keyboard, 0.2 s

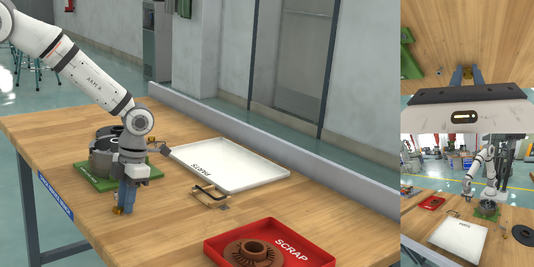R -165 565 992, -13 99 -10, 58 0 -81, 24. Camera 580, 1 35 94, 100 -4 0

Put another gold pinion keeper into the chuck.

> x24
